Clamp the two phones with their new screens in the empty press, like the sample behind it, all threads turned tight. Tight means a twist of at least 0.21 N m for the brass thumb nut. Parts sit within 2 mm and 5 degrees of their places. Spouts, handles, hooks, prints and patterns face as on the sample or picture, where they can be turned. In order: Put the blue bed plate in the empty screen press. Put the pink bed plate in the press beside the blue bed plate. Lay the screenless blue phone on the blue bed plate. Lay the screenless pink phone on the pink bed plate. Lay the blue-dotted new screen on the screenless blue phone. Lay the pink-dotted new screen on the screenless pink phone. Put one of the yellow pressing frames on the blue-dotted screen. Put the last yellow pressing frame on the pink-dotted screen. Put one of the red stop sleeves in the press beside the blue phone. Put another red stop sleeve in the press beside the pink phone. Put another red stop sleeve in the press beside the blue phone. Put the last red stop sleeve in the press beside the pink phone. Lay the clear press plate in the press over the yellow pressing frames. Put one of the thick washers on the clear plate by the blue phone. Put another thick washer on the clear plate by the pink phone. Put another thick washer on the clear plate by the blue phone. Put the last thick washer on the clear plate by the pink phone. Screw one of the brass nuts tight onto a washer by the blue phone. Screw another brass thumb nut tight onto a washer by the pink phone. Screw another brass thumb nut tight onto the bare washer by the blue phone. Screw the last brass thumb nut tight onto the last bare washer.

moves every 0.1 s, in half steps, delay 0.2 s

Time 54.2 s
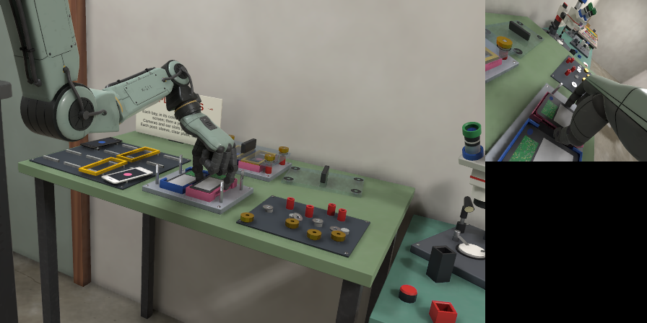C518 R489598511500600499589500454034t519519648i519591650m508553576r486552567e424546444

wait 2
Rt500508499i501492499
Rt500503500i500497500
Rt500499500i500501500
hold
Rt500499500
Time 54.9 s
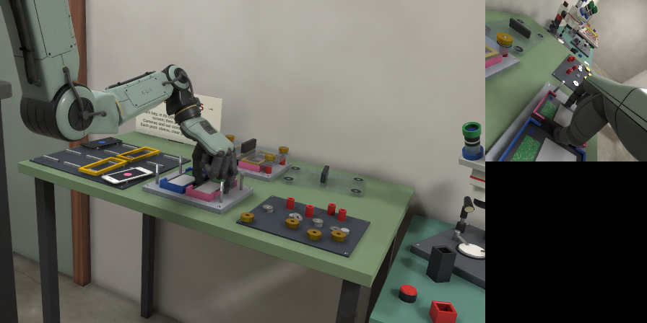C518 R489600511500600499589500454034t519520648i519592650m508553576r486552567e423546444

Rt500498500i500501500
hold
R498496500
R500490500t500497500
R504484500i500499500
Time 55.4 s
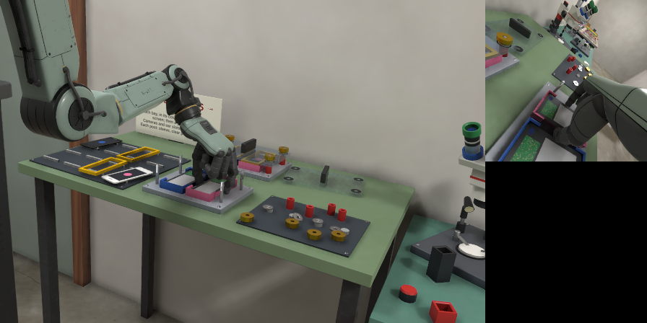C518 R489600511500600499589500454036t520519648i519594650m508553576r486552567e423546444

R506478497t499497500
R504468500
R498460502500498500500t500501500m500499505r500498505
R487458513500488500500m500498508r500499506
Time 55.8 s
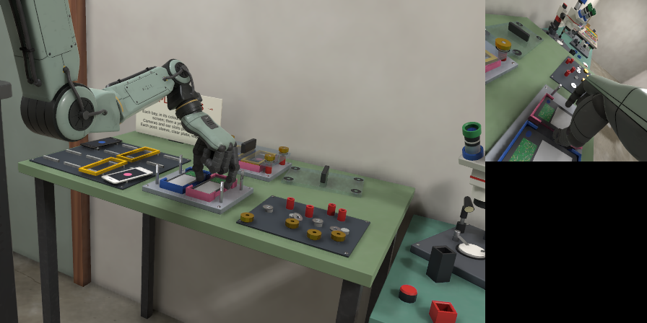C518 R490595511500600499589500454038t519516648i519594650m508553576r486552567e424546444

R474460523500476500500t501500500i500503500m500499510r500499508
R465472530502468500500t500498500m500500508r500499507
R463484532502464500500m500501505
R463490534502462500500m500501503r500498504
